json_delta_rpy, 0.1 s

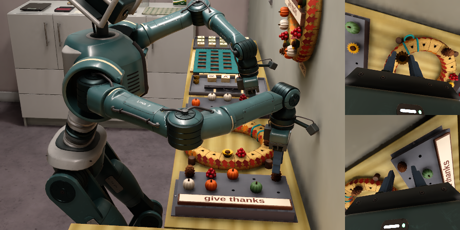R 563 -238 87, 0 0 -100, -25 -97 0, 46. L 521 107 108, 21 0 -98, 1 -100 0, 33. Base. Camera 359 -1385 769, -7 90 -43, 100 8 0

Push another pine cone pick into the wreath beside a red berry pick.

{"right": {"position": {"x": -0.2, "y": -0.2, "z": -7.7}}, "left": {"position": {"x": 0.0, "y": 0.0, "z": -8.7}, "grip": 0.00}}
